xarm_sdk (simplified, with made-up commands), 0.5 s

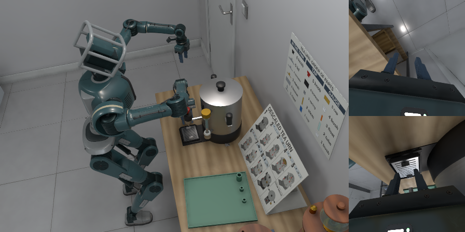R 414 -77 72, 0 -50 -86, 100 -1 1, 37. L 489 417 131, 1 0 -100, 65 76 1, 44. Base. Camera 287 -1345 1432, 3 70 -71, 98 -16 -11
right.set_servo_cartesian([414.4, -76.7, 72.0, 179.6, 30.2, 89.3])
right.set_gripper_position(286)
left.set_servo_cartesian([489.5, 416.9, 131.4, 179.5, 0.3, 139.2])
left.set_gripper_position(344)
base.move(0.0, 0.0, 0.0)

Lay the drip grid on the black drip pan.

right.set_servo_cartesian([414.3, -67.4, 164.8, 179.7, 30.3, 89.4])
left.set_servo_cartesian([489.4, 417.0, 131.4, 179.5, 0.3, 139.2])
base.move(0.0, -0.2, 0.0)
